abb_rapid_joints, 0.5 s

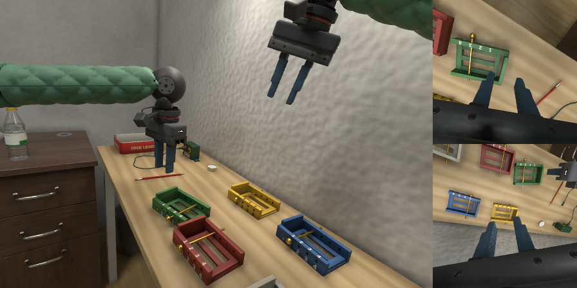R joints 107 58 -77 104 -72 99 -114, 725 -309 335, 13 21 -97, 24 94 24, 29. L joints 95 23 -86 95 96 -96 43, 774 -46 118, -1 0 -100, 48 87 0, 34. Torso joints 459. Camera 257 -266 350, 95 16 -28, 19 -98 10
T_ROB_R: MoveAbsJ [107.4,57.6,-77.2,104.1,-71.8,99.2,-113.6], vmax, fine, tool0;
T_ROB_R: g_MoveTo 28.7;
T_ROB_L: MoveAbsJ [95.4,22.8,-85.8,94.7,95.6,-96.0,43.4], vmax, fine, tool0;
T_ROB_L: g_MoveTo 34.0;
Set_torso [458.8];

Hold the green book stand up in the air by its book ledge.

T_ROB_R: MoveAbsJ [107.4,57.7,-77.3,104.2,-71.8,99.1,-113.6], vmax, fine, tool0;
T_ROB_L: MoveAbsJ [94.8,23.0,-86.7,95.3,94.4,-94.7,43.2], vmax, fine, tool0;
Set_torso [459.9];
